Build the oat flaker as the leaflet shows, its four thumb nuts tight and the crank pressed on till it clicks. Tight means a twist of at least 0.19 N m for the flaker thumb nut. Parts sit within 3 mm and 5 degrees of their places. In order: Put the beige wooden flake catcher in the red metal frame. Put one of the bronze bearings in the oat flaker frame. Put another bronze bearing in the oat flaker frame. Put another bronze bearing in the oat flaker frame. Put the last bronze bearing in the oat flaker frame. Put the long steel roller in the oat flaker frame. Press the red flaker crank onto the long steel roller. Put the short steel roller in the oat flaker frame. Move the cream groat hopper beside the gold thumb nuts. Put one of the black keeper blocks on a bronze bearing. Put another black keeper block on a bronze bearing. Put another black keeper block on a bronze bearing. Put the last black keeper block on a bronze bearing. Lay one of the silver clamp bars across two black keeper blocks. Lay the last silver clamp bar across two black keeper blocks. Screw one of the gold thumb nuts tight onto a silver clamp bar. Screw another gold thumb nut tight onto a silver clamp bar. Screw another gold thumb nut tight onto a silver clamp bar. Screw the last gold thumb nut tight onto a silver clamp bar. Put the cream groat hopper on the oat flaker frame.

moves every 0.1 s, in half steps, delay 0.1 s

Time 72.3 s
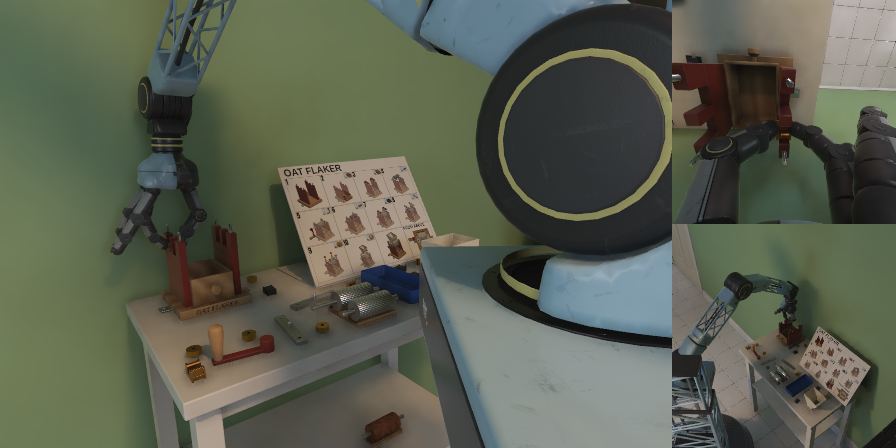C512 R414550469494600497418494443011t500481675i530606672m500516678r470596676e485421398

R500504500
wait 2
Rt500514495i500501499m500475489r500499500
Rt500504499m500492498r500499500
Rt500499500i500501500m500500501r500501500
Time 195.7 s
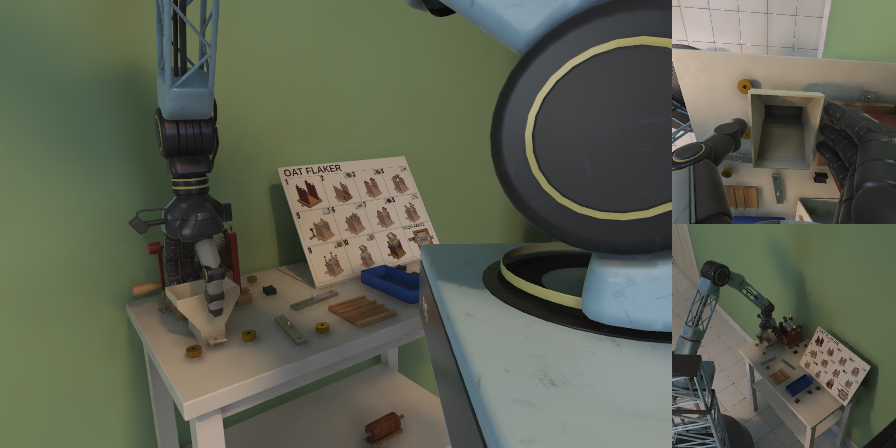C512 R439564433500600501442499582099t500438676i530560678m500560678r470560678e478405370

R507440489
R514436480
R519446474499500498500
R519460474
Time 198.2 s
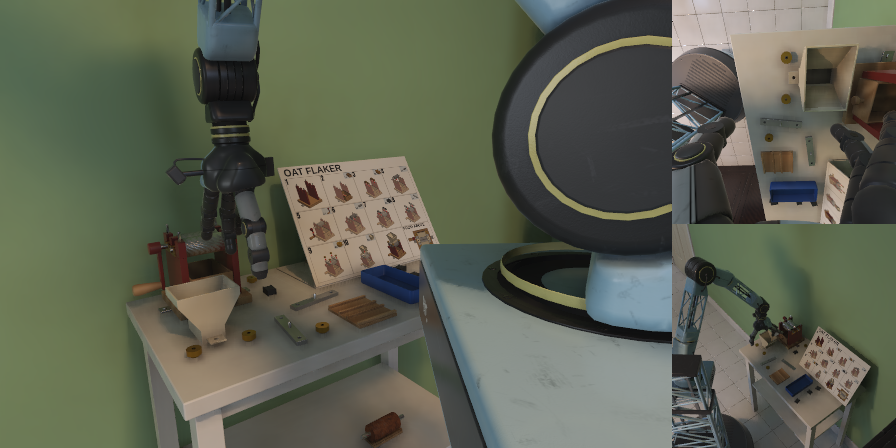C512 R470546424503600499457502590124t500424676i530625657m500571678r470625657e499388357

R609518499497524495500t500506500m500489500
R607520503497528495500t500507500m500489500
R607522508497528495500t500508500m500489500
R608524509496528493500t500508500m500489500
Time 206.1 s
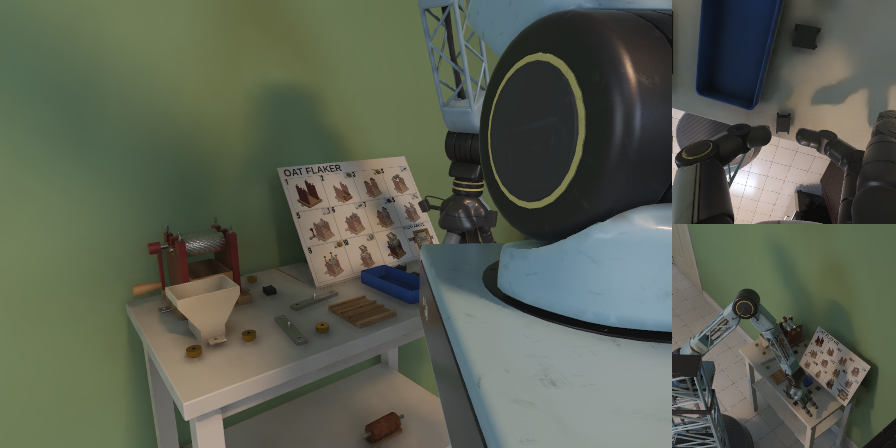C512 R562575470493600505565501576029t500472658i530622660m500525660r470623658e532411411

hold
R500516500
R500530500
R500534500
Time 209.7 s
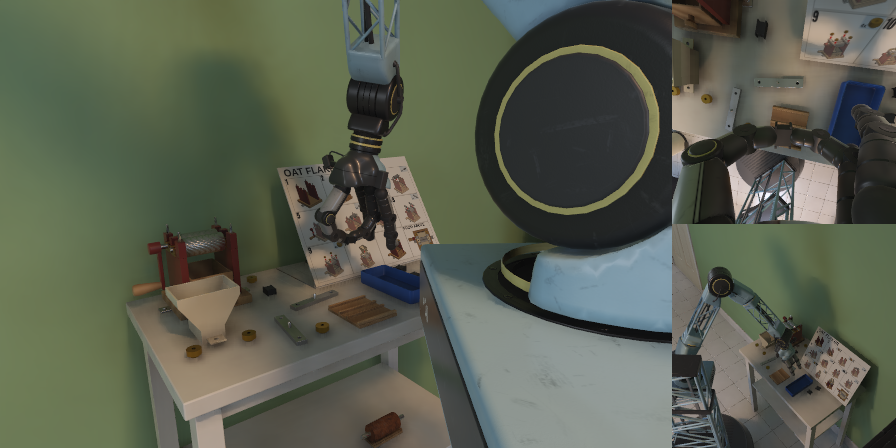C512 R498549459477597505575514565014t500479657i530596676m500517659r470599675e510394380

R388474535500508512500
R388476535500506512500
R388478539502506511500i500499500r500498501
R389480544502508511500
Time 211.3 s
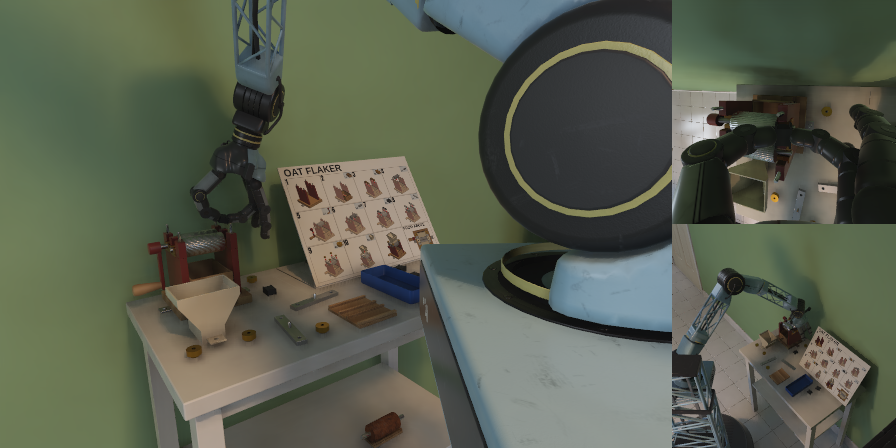C512 R436544485462592508579527555014t500479657i530594676m500517659r470595676e488411390

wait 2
R500502500501502497500
R497508499503504493500
R493510497504504491500
R496510498503504493500
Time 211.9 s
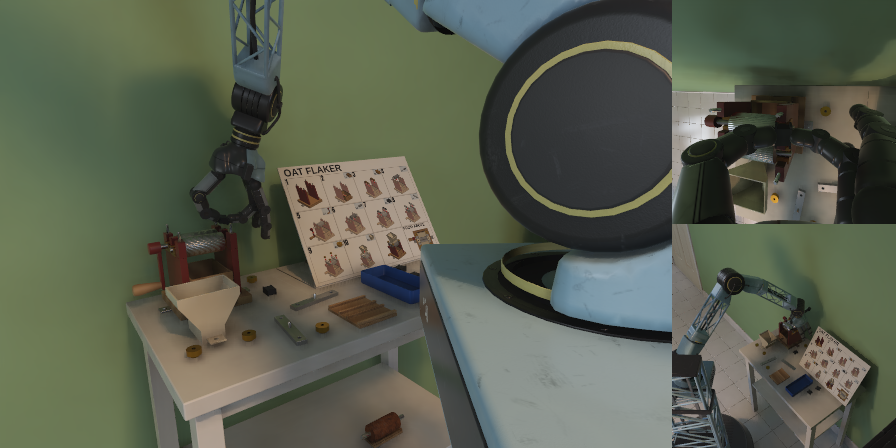C512 R436545485465593510581524554014t500479657i530594676m500517659r470595676e485412388

R499510498
hold
R498502497
R499500494
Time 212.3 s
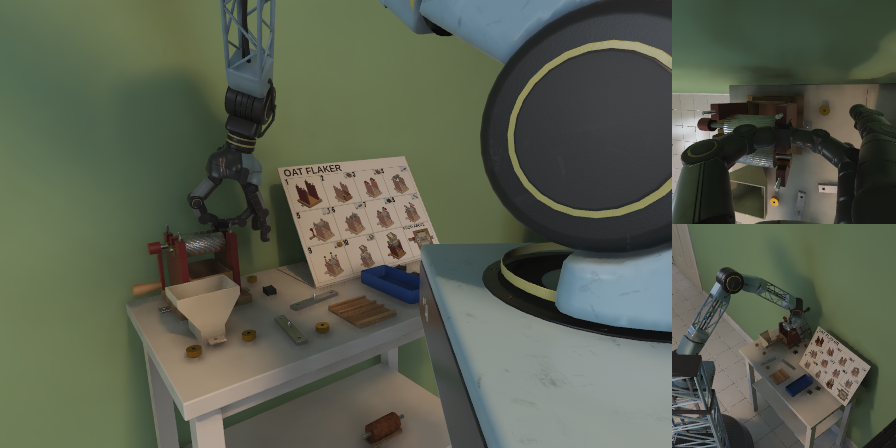C512 R436547485467594511582522553014t500479657i530594676m500517659r470595676e484412388

R499500494
R500502496498498492500
R498502497493496485500
R496504498491496482500
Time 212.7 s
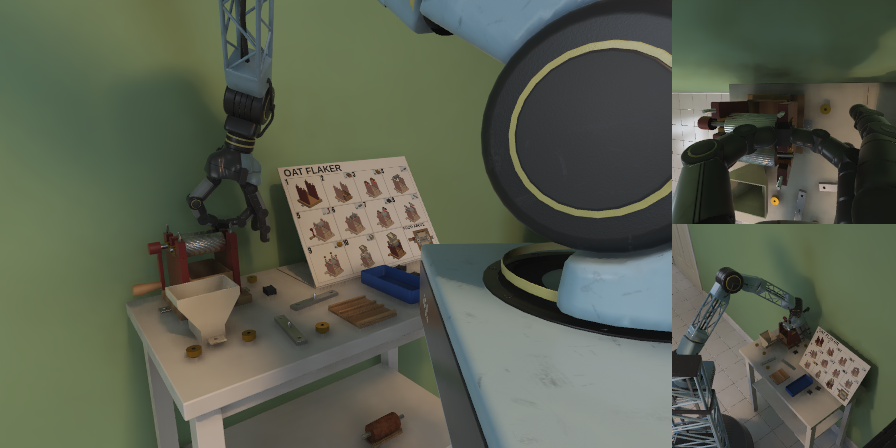C512 R436547484471595509582520553014t500479657i530594676m500517659r470595676e481414387

R497504499489496481500t500512494m500477486
R496504500490496483500
R496504500491498485500
R497502499494500490500
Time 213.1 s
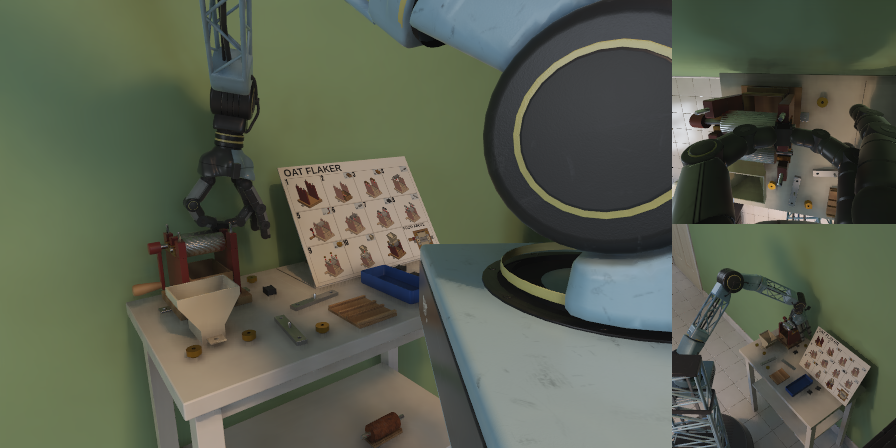C512 R435547484485599500583513554014t500479657i530594676m500517659r470595676e474420388

R498504501499500494500
hold
hold
R500502500t500507497m500485492
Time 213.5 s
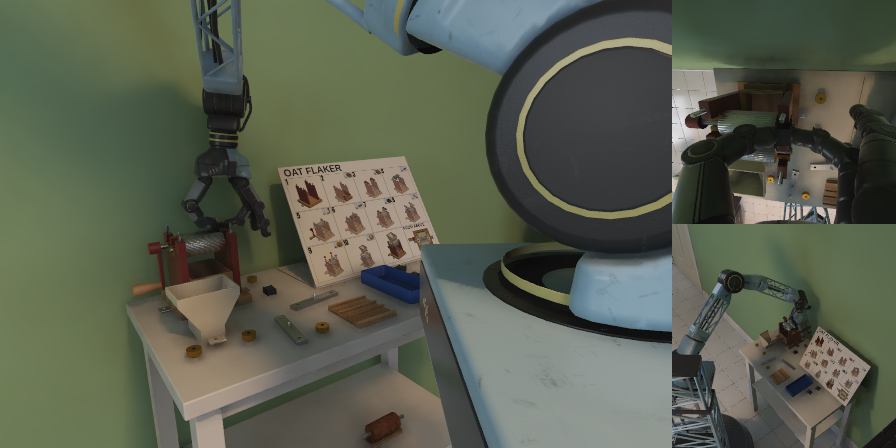C512 R435548484487599500583511554014t500479657i530594676m500517659r470595676e472422388

Rt500501500m500497499
Rt500499500m500500501
Rm500501500
Rt500499500
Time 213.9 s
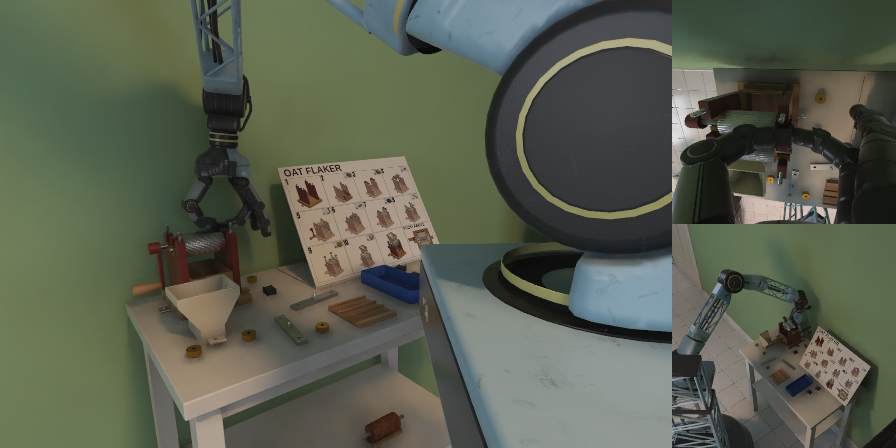C512 R435548484487599500583511554017t500478657i530594676m500519661r470595676e472422388

R497500499t500498500
R497494499t500495501m500502499
R500486500t500494501m500503499
R500474500t500496500m500503499
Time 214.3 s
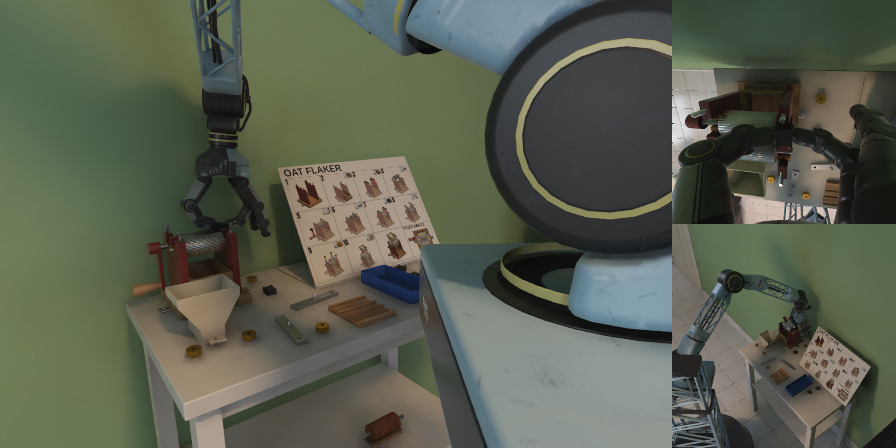C512 R435546484487599500583511554022t500475657i530594676m500521660r470595676e472421387

R500468500t500499500i500510495m500503500r500510495e500490488
R500472500i500519489r500517491
R500482500t500501501i500520489r500517490
Ri500519487r500515490
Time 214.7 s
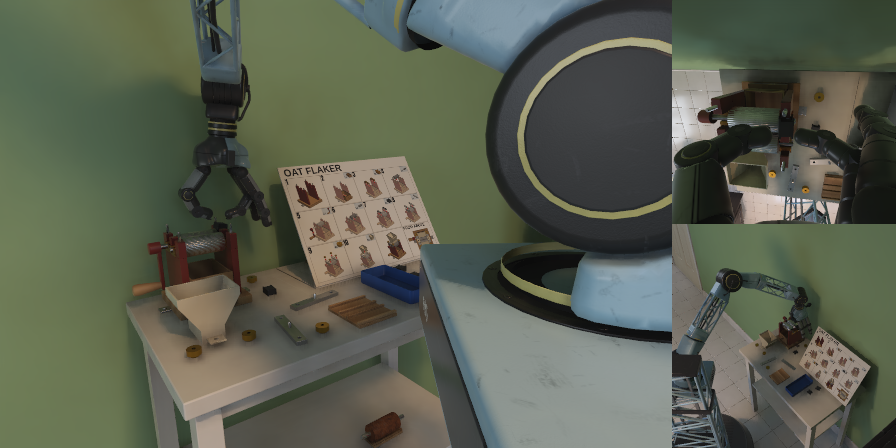C512 R435541484487599500583511554026t500474657i530610668m500523660r470609669e473419385

R500496500i500512491r500512491
Ri500508493r500511491
Ri500505496
Rr500504496
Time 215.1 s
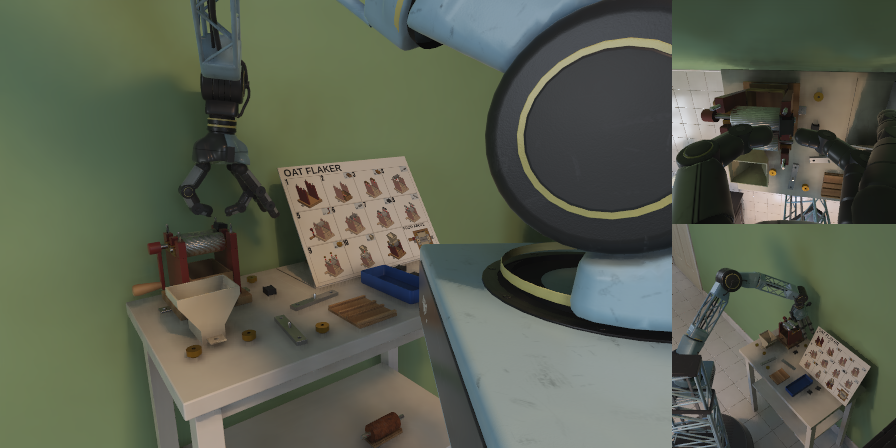C512 R435540484487599500583511554026t500474658i530623658m500523660r470622659e473419385

Ri500502499r500502498
Rt500502500m500499500
Rt500505500m500496500r500501499
hold
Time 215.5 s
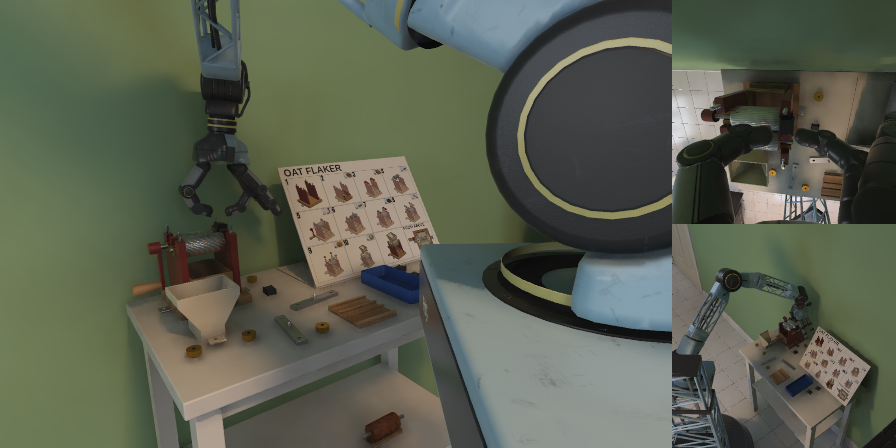C512 R435540484487599500583511554025t500475658i530624658m500523660r470624657e473419385

Rt500504500m500496500
Rt500503500m500496500
Rt500503500m500496500
Rt500503500m500496500
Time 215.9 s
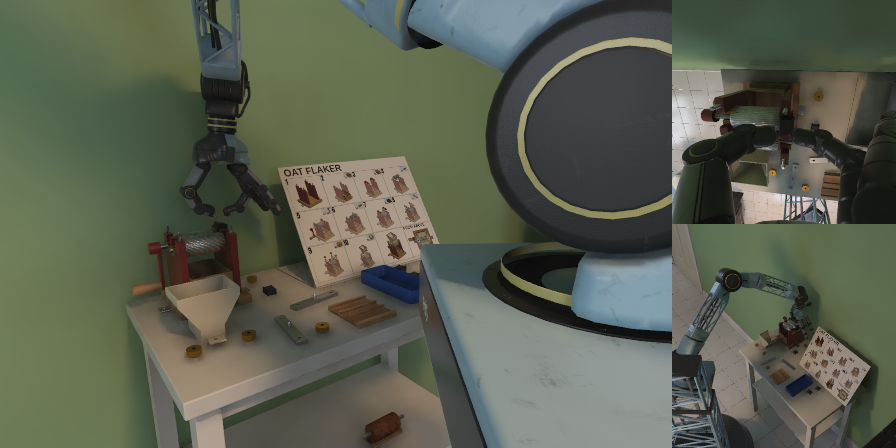C512 R435540484487599500583511554015t500479658i530623659m500518660r470624657e473419385

Rt500504500m500496501
Rt500504500m500496501
Rt500504500m500495500
Rt500504500m500495500
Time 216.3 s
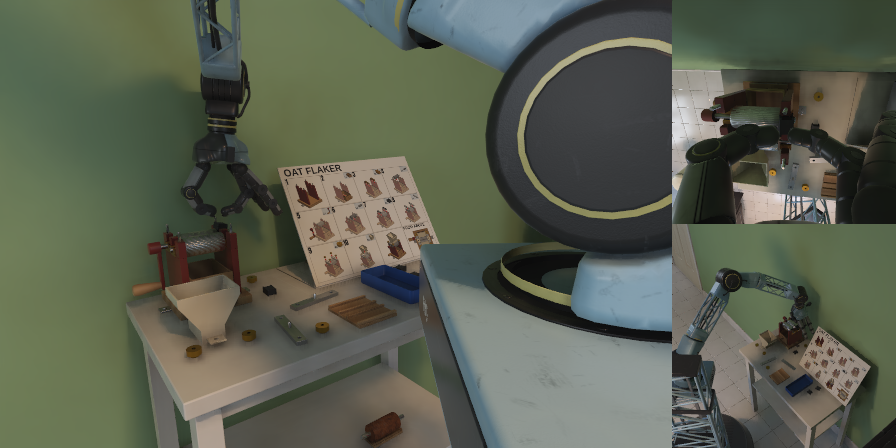C512 R435540484487599500583511554007t500483658i530623659m500514661r470624657e473419385

Rt500504500m500494500
Rt500504500
Rt500505499
R500502500t500500499m500498499
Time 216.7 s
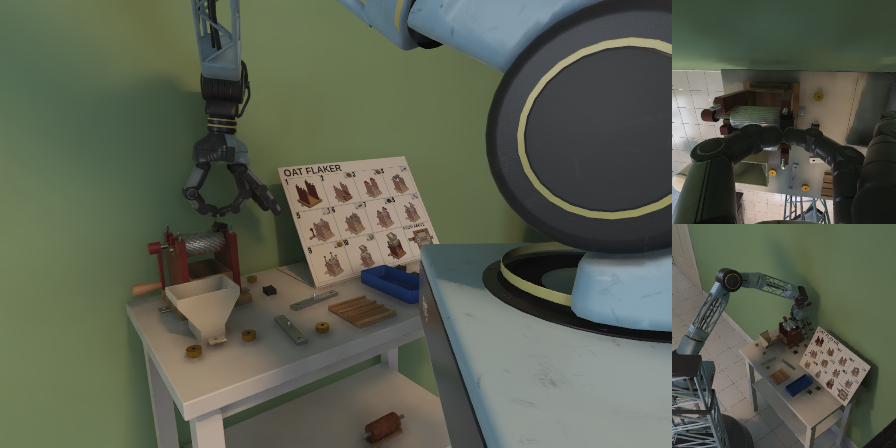C512 R435540484487599500583511554000t500487659i530623659m500508661r470624657e473419385

R496510498t500504497i500500499m500492496r500497503
R495516496t500508495i500497502m500485491r500495505
R496512498t500513492i500494505m500479486r500493506
Rt500514491i500494505m500479485r500492506
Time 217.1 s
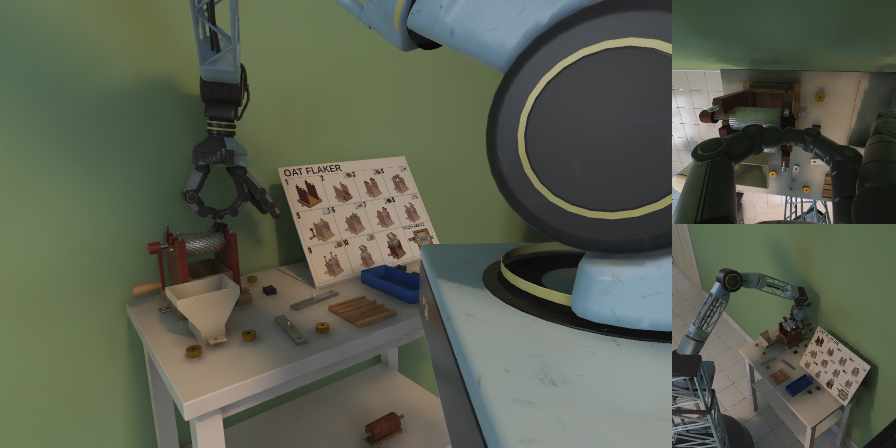C512 R434543484487599500583511554000t500489657i530616664m500506660r470621661e472420386

Ri500495504r500492506
Rt500513492i500495503r500492506
Ri500496503r500492505
R500504500i500497502r500492505
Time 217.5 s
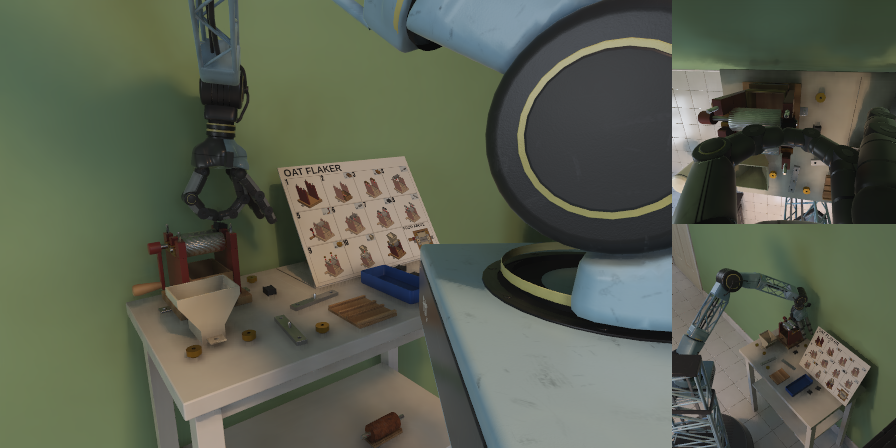C512 R434543484487599500583511554000t500489657i530610669m500506660r470612667e472420386

R500506500i500496503r500492505
R500510500i500498501r500492505
R500510500r500492505
R500510500r500494503
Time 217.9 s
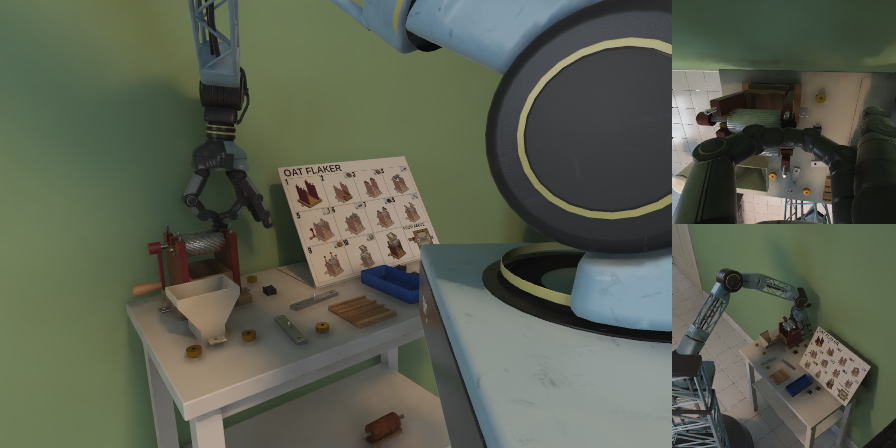C512 R434544484487599500583511554000t500489657i530607671m500506660r470601674e472421386

R499514498i500497501r500497501
R501518497i500496502
R502512499i500495503r500498501
Ri500494503r500497501
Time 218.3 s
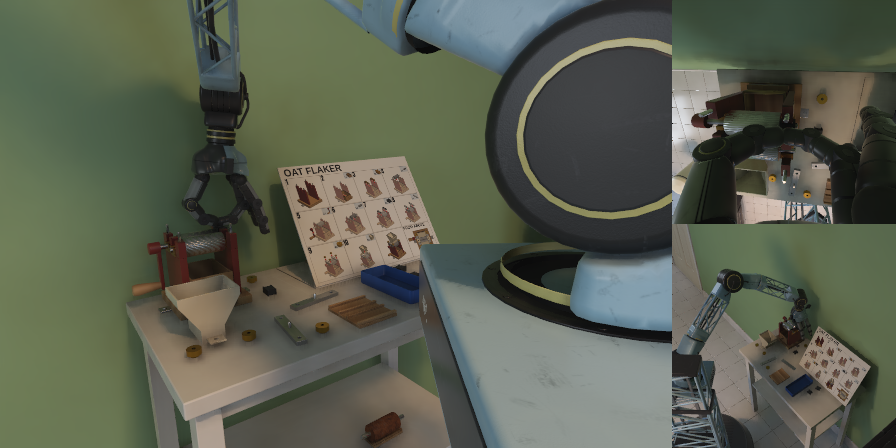C512 R434547483487599500583511554000t500489657i530603672m500506659r470598675e471422387

hold
hold
R500494500t500510493i500502499m500483488r500503499
R500482500t500501497i500513493m500496495r500514493
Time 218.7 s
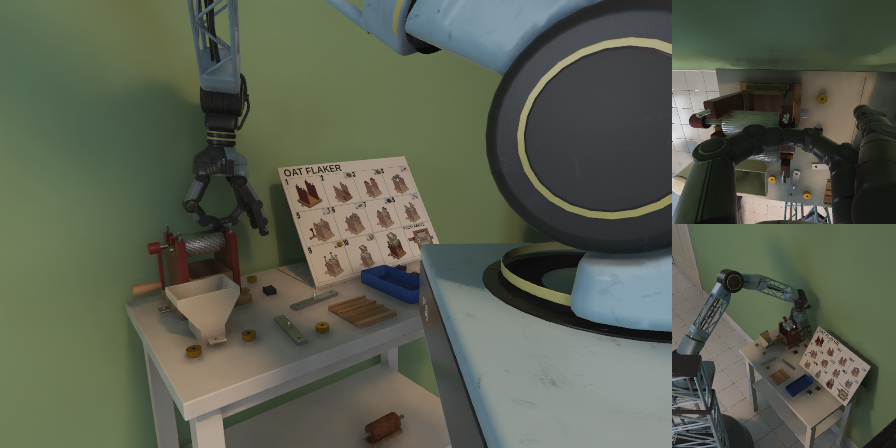C512 R434547483487599500583511554000t500489657i530598675m500506659r470595676e471421386

R500470500t500489502i500523485m500512500r500521487
R500466500t500486501i500520486m500518501r500524484
R500476500t500487502i500515488m500516502r500516489
R500486500r500510492
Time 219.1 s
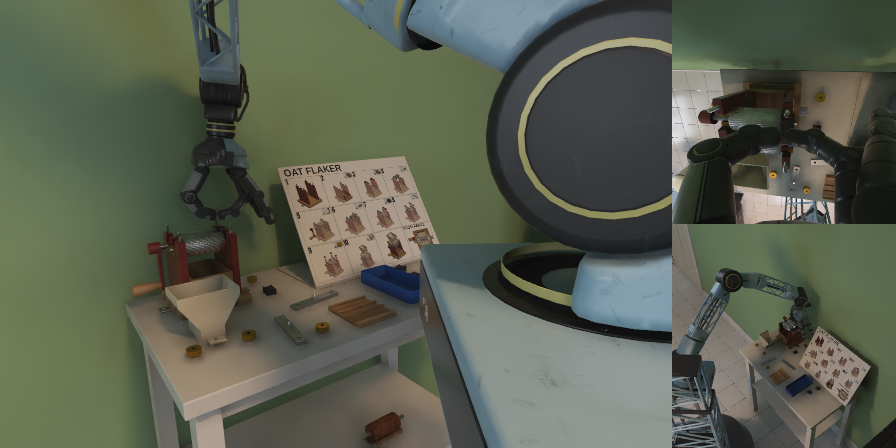C512 R434540484487599500583511554019t500478658i530621660m500520660r470620661e473419385

R500494500t500496500r500504496
R500496500i500501499r500502498
Rr500505496
Rr500505496
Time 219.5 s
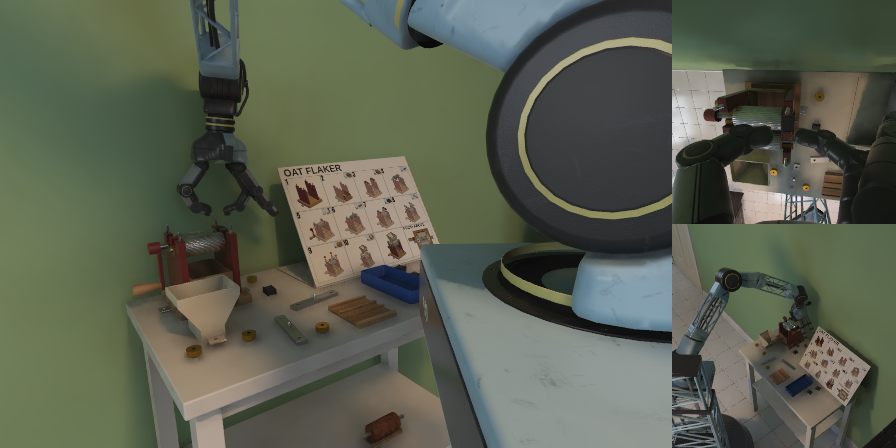C512 R434539484487599500583511554026t500474658i530625657m500523660r470620661e473419385

hold
hold
R509478495498502501500t500498500m500502500
R522456487496504500500
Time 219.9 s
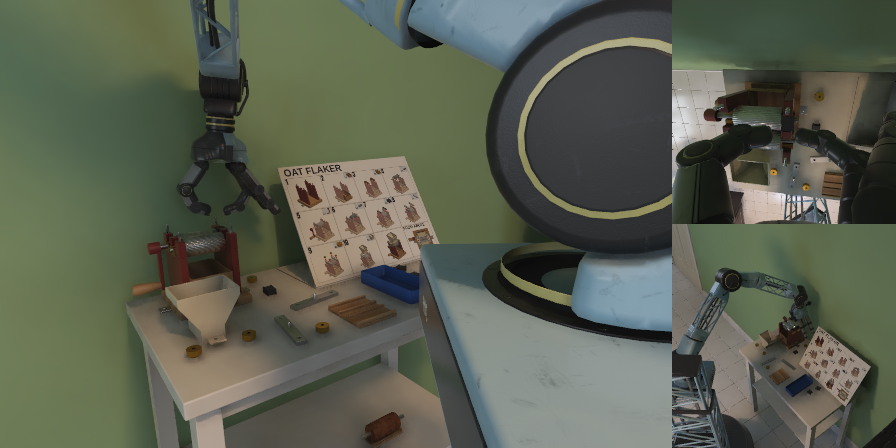C512 R434539483487599500583511554026t500474658i530625657m500524660r470624658e474418384

R553450472494506501500
R579460461490508503500
R602478457487512506500
R615496459485514507500
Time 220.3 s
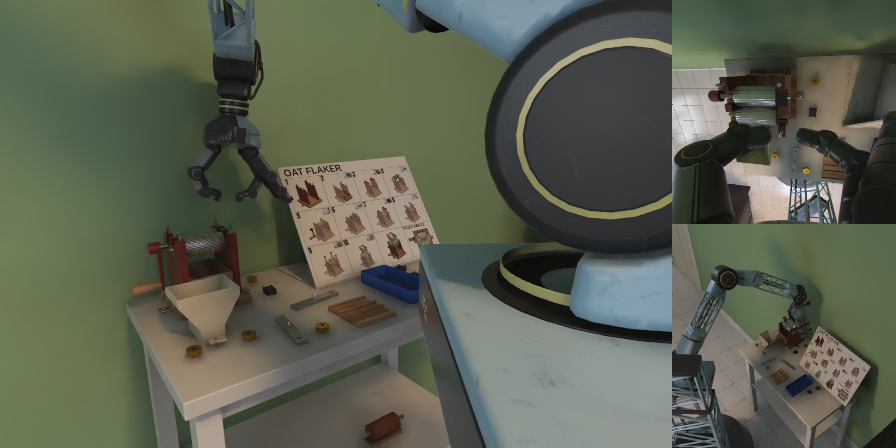C512 R447530477485599495586516549030t500472658i530625657m500525660r470623658e484407380

R619512465484516508500
R622524473484516508500
R621536488482518509500
R619544503482518509500
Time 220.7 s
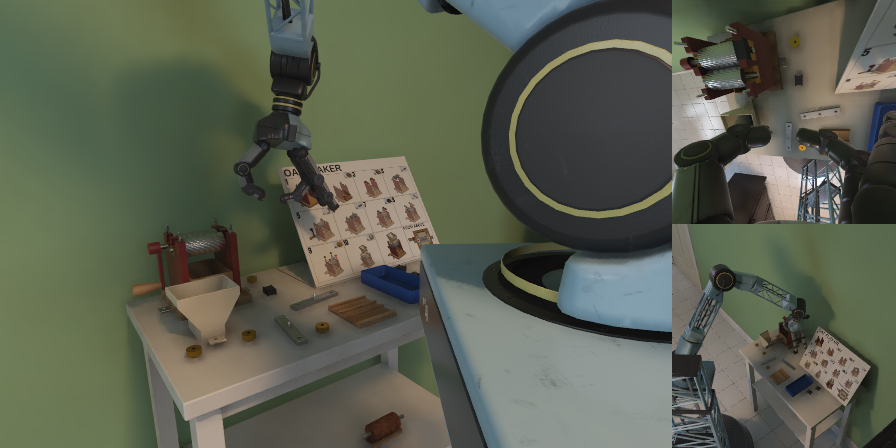C512 R473533469477596487590526536030t500472658i530625657m500525660r470623658e496402384

R613552521483516510500
R603556538485516509500
R590562560487516510500
R574566577487516510500e533580601
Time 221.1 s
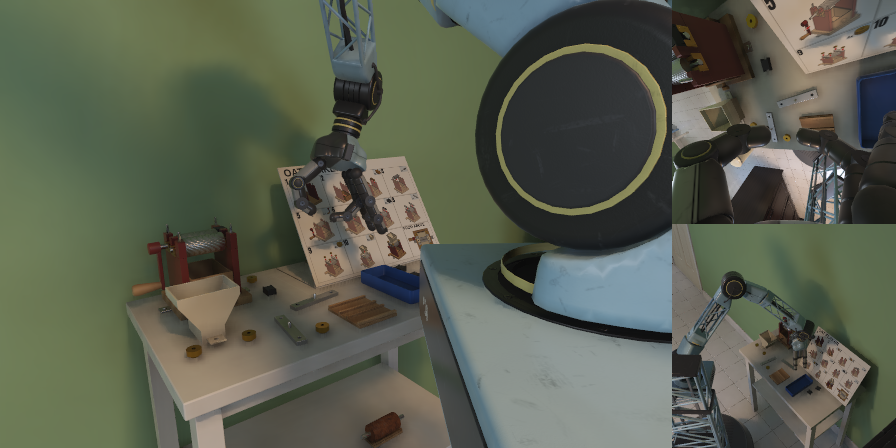C512 R497545475468592479591536520030t500472658i530625657m500525660r470623658e505412402

R554562586489514509500e530590596
R537554588494512509500e530586585
R519542570497508507500
R508530549498504504500
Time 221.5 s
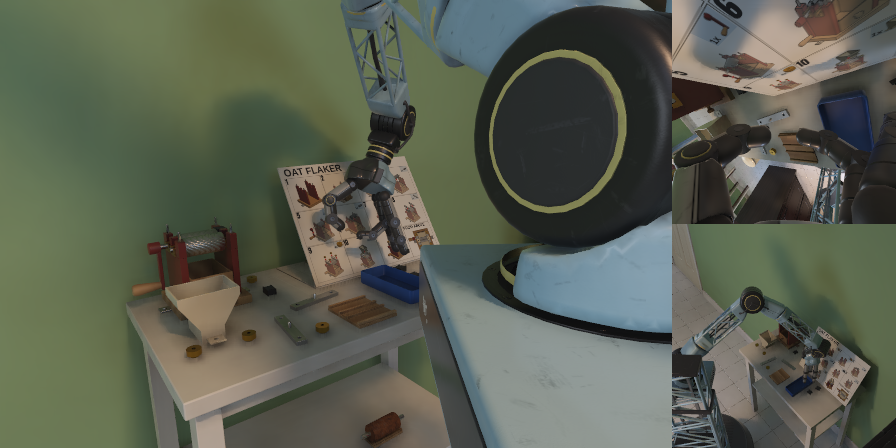C512 R508558495459588475590544508030t500472658i530625657m500525660r470623658e511430421

R499516526
R498506513503502501500
hold
hold
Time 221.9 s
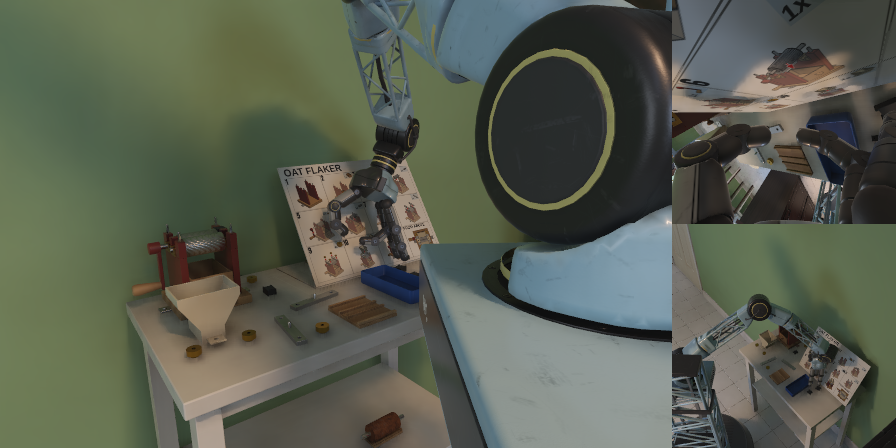C512 R508561499458587475589545507030t500472658i530625657m500525660r470623658e512434424

R500500500
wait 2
R500502500
R502506499
R503510498
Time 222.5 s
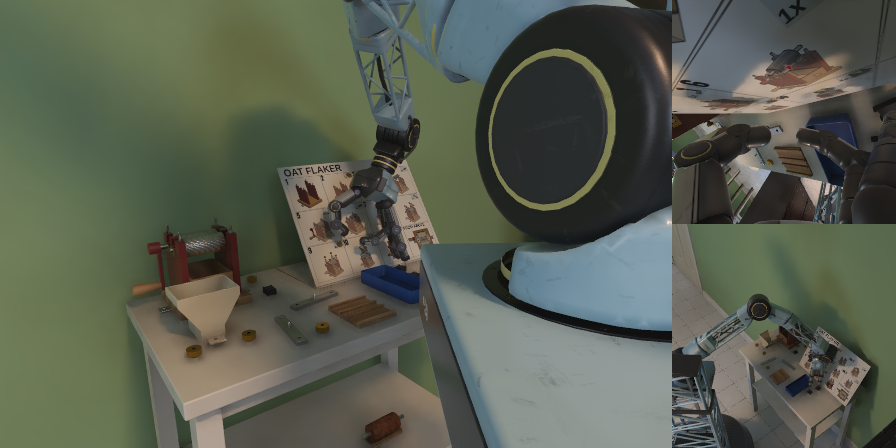C512 R508561499458588476589544507030t500472658i530625657m500525660r470623658e513434424

R503512498500502500500
R502510499
R502510499
R502510499
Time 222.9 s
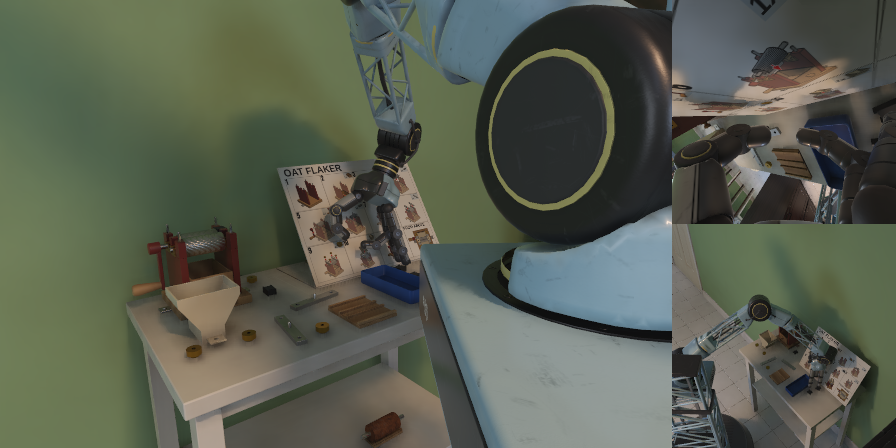C512 R509564498458588476589545506030t500472658i530625657m500525660r470623658e513435425

R500510500
R500510500
R500510500
R500510500
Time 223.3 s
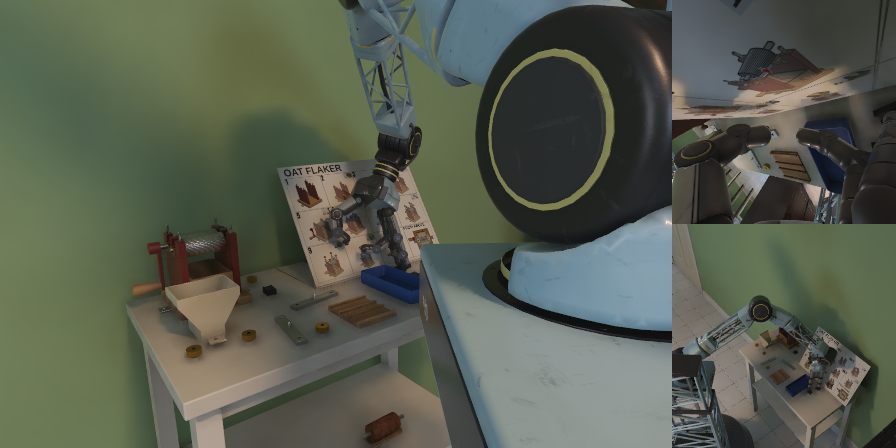C512 R509566498458588476589544506030t500472658i530625657m500525660r470623658e513436425

R499510498
R499498498
hold
hold
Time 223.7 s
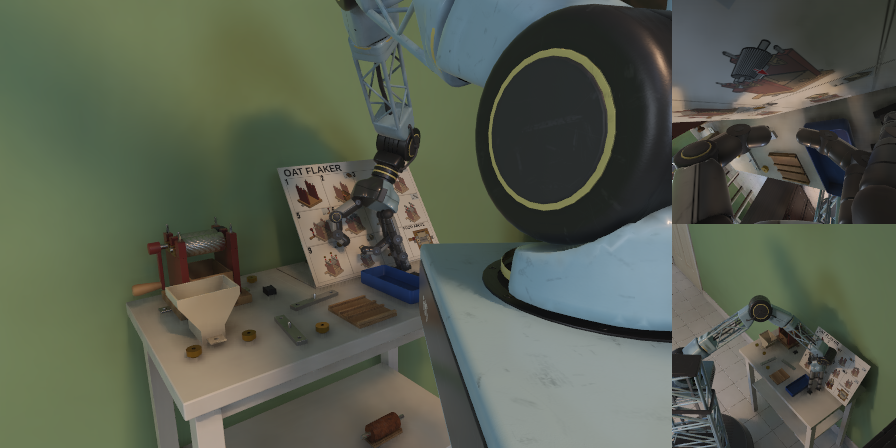C512 R509566498459588476590544506030t500472658i530625656m500525660r470623658e512436425

hold
hold
R500500500
R506500499
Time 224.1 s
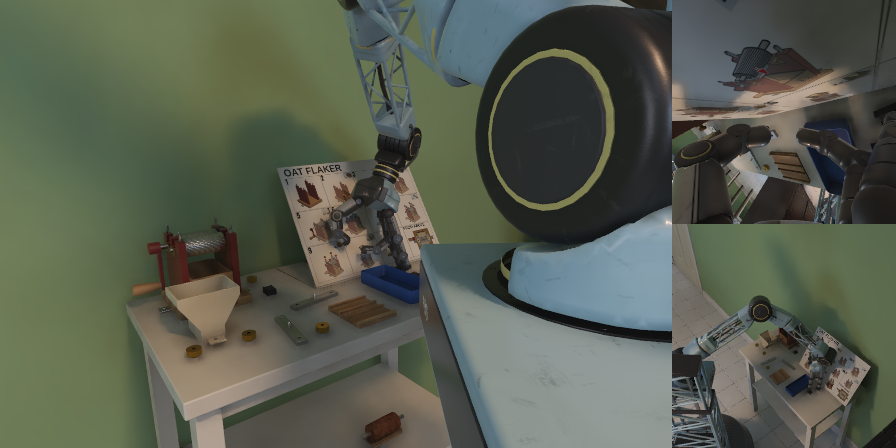C512 R509566498458588476590544506030t500472658i530625656m500525660r470623658e513436425

R516502495i500499501
R524502490
R526500489
R527500491i500500499
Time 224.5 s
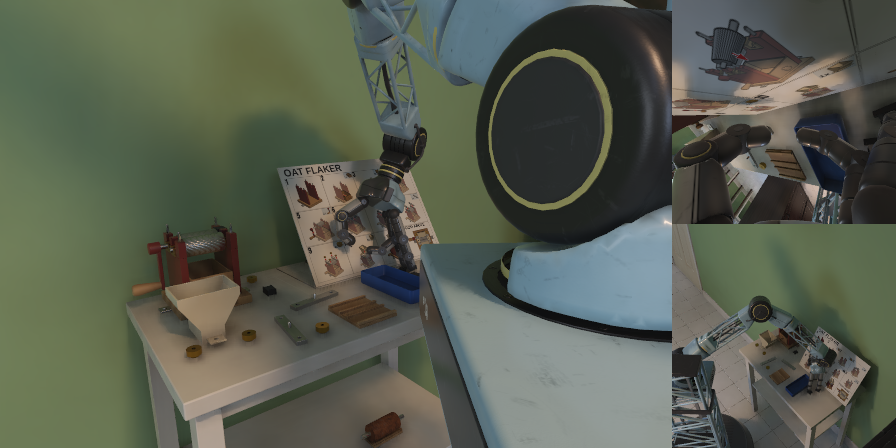C512 R514566497459588476590544507030t500472658i530624657m500525660r470623658e514435425

R527502491i500501499
R529502490i500500499
R527502491
R521500492
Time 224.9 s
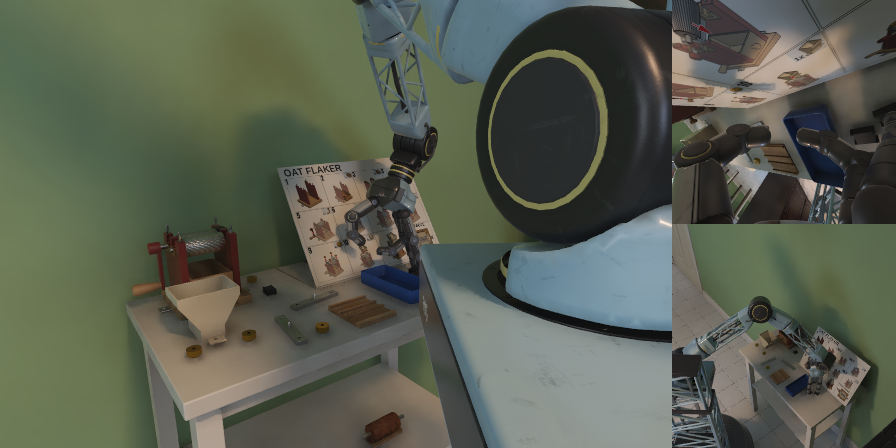C512 R519566495459588477590544507030t500472658i530624657m500525660r470623658e517434425

R511500496i500498501
Ri500499501
Ri500500501
R499502498i500501500
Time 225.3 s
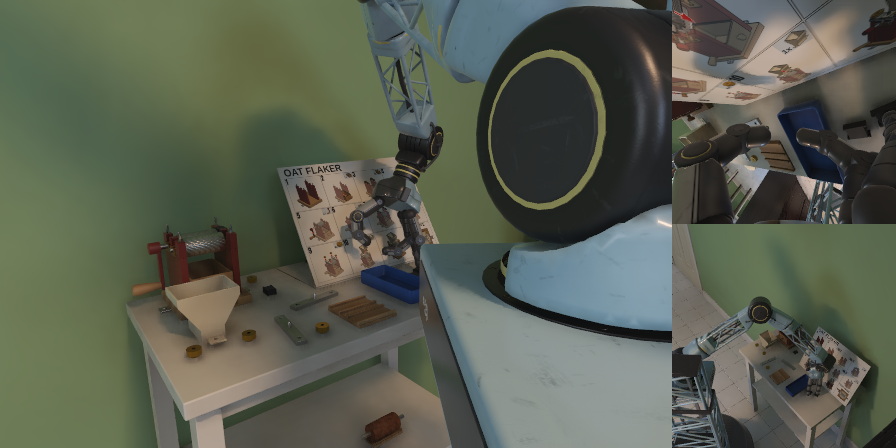C512 R521566494459588476590544506030t500472658i530624657m500525660r470623658e518434425

R499498498i500499501
R500488500i500501500
R500474500
R500462500500500500500
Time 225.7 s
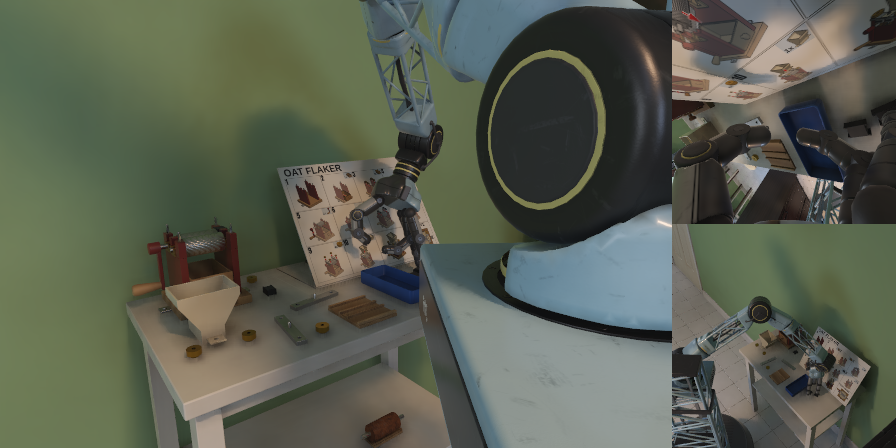C512 R521564494458588476589544506030t500472658i530625657m500525660r470623658e518432424

R500464500
R499480498
hold
hold
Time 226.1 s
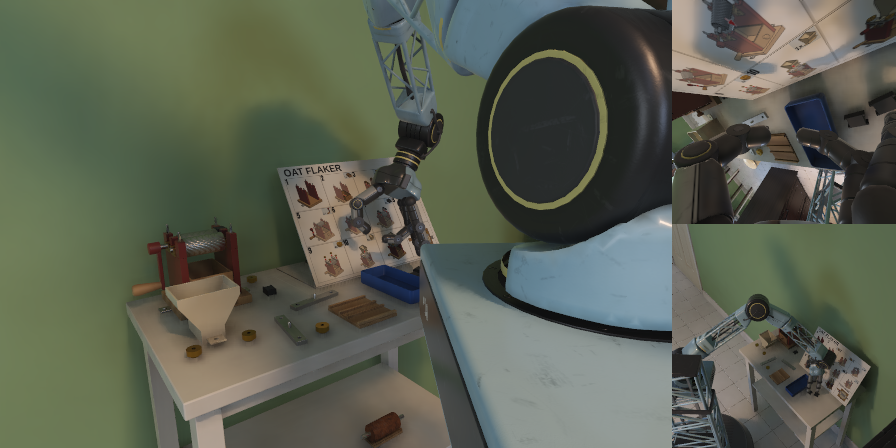C512 R521559494458588476590544506030t500472658i530625656m500525660r470623658e518429423

R512484504501508495500t500501500
R530474510506520487500
R549492515511532479500
R561524517510542473500
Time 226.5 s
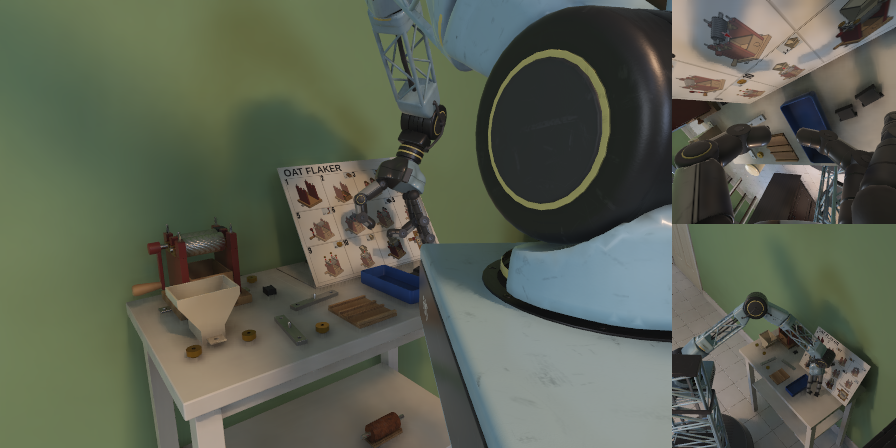C512 R527556496464592485593536495030t500472658i530625656m500525660r470623658e516425419

R562542521508548467500
R558546519507550465500
R555550518504548465500
R554556519503546466500
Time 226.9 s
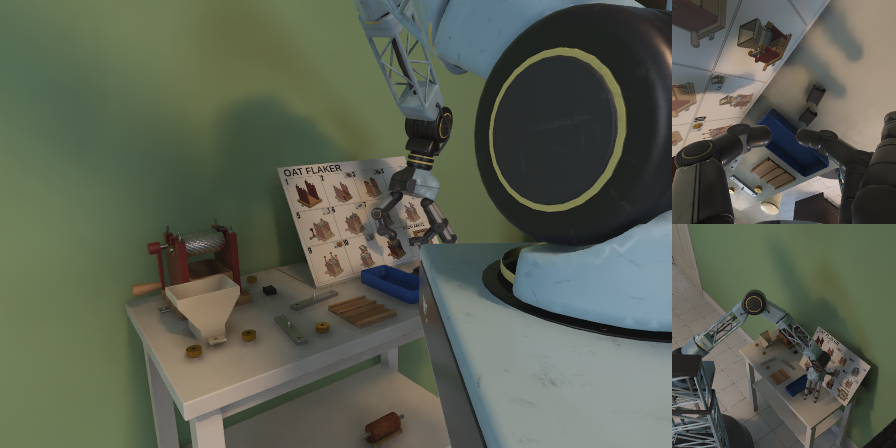C512 R540566501484599499591514462029t500473658i530625656m500525660r470623658e507430419

R544552518501536471500
R532540511500524481500
R520524506500512488500e475534508
R509512504e483520503
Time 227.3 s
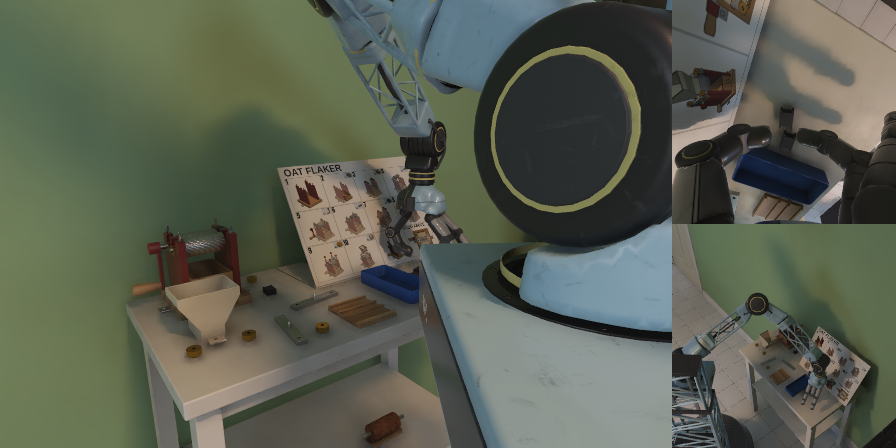C512 R548575504498600500583501444029t500473658i530625656m500525660r470623658e500440422

R500504500501502497500
R500502500
hold
hold
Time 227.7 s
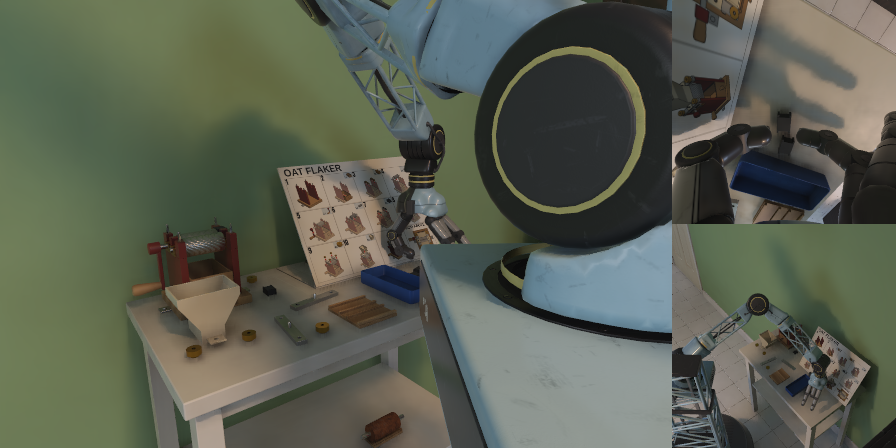C512 R549575504499600500583501444029t500473658i530625656m500525660r470623658e498441422

hold
R498514497
R496530498500502500500
R497534499
R500528500
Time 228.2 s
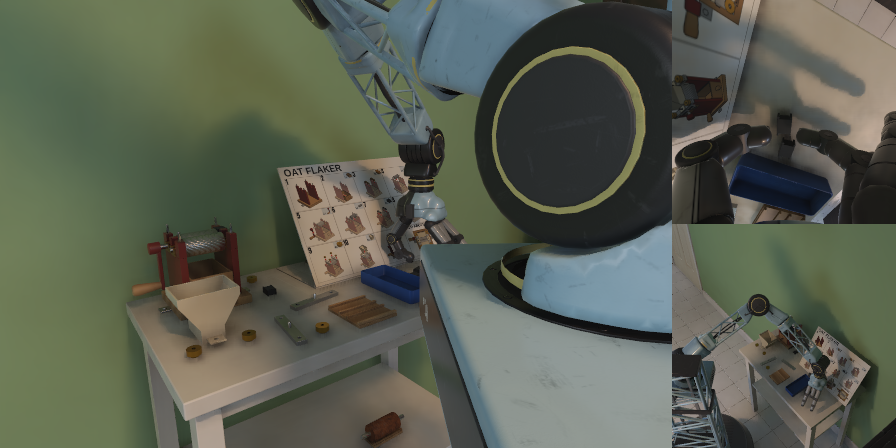C512 R548580504499600500582501443029t500473658i530625656m500525660r470623658e498444424

R502516499
hold
hold
R499500498
R499504498
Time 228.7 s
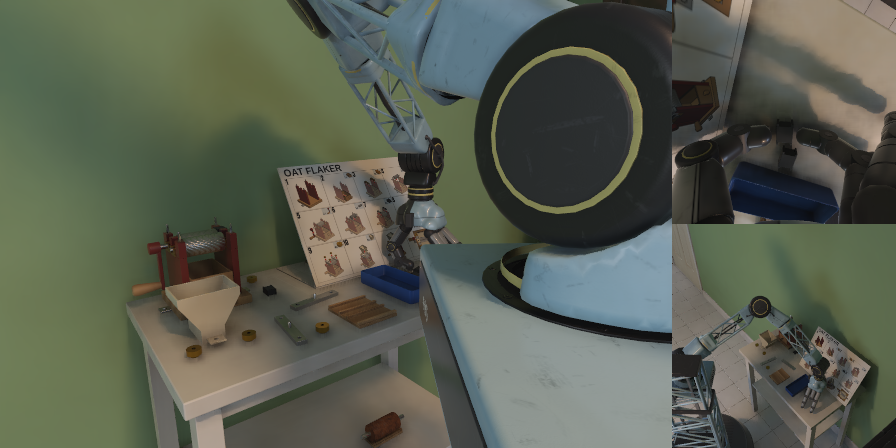C512 R548583504500600500582501443029t500473658i530625656m500525660r470623658e498445424

R500506500
R500506500
R500504500
R502504499
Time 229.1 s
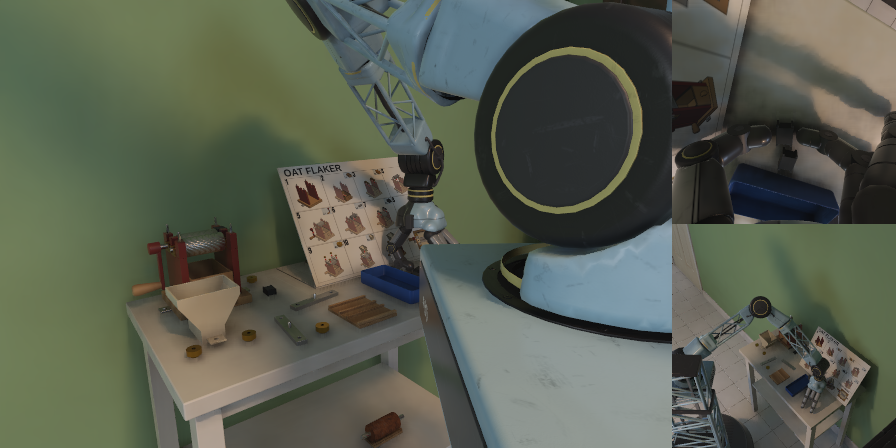C512 R548584504500600500582501443029t500473658i530625656m500525660r470623658e498445425

hold
R500500500
Rm500500501
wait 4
R500498500
R501498502t500502500m500499501
Rt500505500m500495500
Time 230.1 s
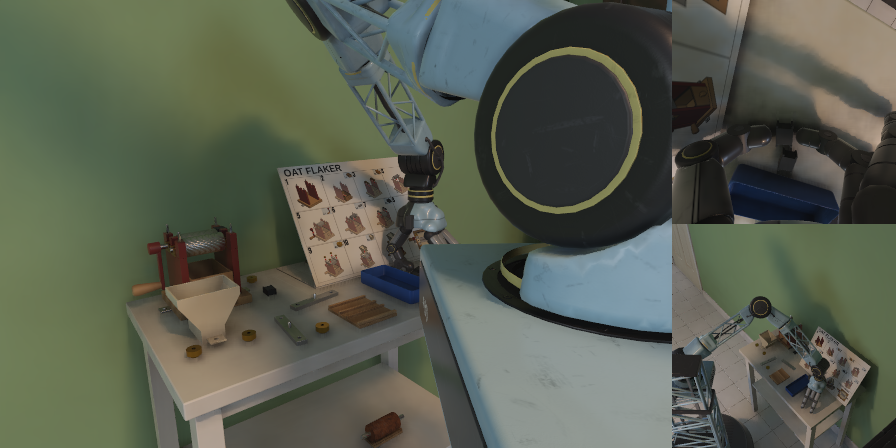C512 R548584504500600500582501443029t500473658i530625656m500525660r470623658e499445425

R500500500
Rt500504500m500495500
Rt500503500m500495500
Rt500503500m500495500
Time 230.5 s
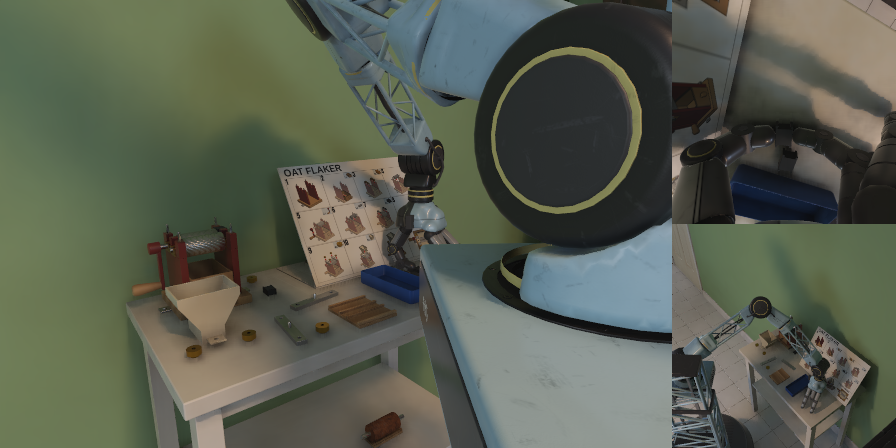C512 R548584504500600500582501443018t500477658i530625656m500519661r470623658e499446425

Rt500499499i500499501m500498499
Rt500501498i500496504m500496497r500499500
Rt500503497i500493506m500493495r500495504
Ri500493506m500493496r500492507
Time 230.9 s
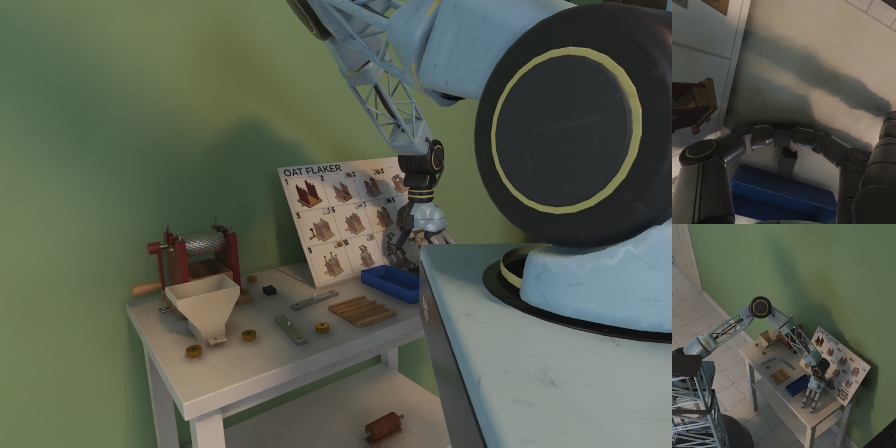C512 R548584504500600500582500443017t500477657i530622659m500518659r470620661e499446425

R500500500t500505498i500492506m500492497r500492506
Ri500492506r500492506
Ri500492506r500492506
R498500501t500506498i500492506m500490496r500492506
